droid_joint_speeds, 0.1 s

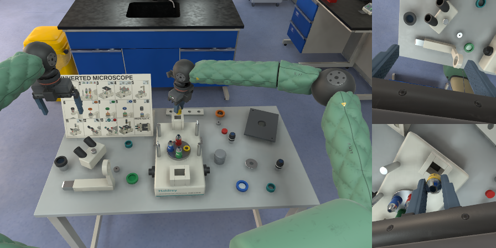R joints 112 9 -109 81 -69 71 20, 832 178 190, 10 10 -99, 74 -67 0, 24. L joints -16 118 23 100 117 -90 19, 669 585 339, 0 0 -100, 0 -100 0, 110. Torso joints 579. Camera -24 206 950, 71 -5 -71, -6 -100 2

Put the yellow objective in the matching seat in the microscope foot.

[-0.04, 0.34, 0.23, 0.71, -0.09, -0.07, -0.87, 0.88, 0.00, 0.00, 0.00, 0.00, 0.00, 0.00, 0.00, 0.00, 0.000]
